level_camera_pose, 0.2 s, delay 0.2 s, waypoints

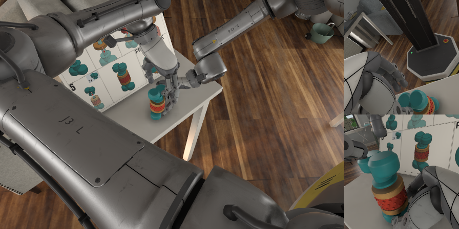R -11 672 455, -37 67 -65, -87 0 50, 10, tips 15 32 134, 18 67 135, 7 48 67, -11 46 60. L -11 533 448, -7 99 8, -84 -10 54, 38, tips 14 -23 134, 26 -76 136, 7 -76 135, -12 -46 61. Base. Camera 691, 5 84 54, 100 -6 0
R497668364463567435413500550010t500500500i500500500m500500500r500500500 L497633362493599508416490554038t500500500i500500500m500500500r500500500 B500500500

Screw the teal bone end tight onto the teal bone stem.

R497668364463567436413500550000t500517495i502483494m500499502r500499501 L497633362494599508405496469047t500503500i500494500m500494500r500502509 B500501500
